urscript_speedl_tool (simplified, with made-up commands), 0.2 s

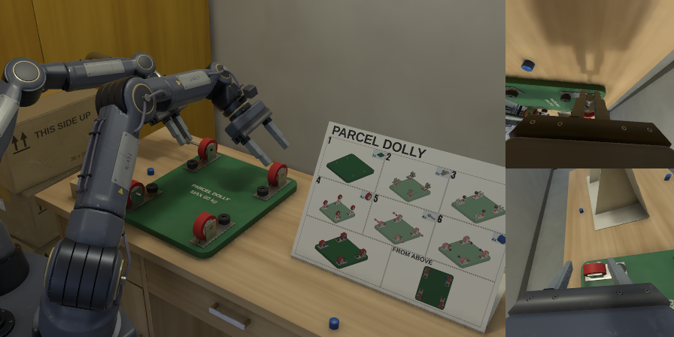R 42 685 1268, 65 68 -33, -59 17 -79, 66. L -195 739 1449, 52 76 -39, 60 0 80, 14. Base. Camera 1550, -1 50 87, 100 2 0

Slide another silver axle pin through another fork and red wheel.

right: speedl(in_tool([0.000, 0.000, 0.000, 0.00, 0.00, 0.00]), a=5)
right: rq_move(102)
left: speedl(in_tool([-0.043, 0.000, 0.039, 0.00, 0.00, 0.00]), a=5)
left: rq_move(255)
set_base([0.000, 0.000, 0.00])
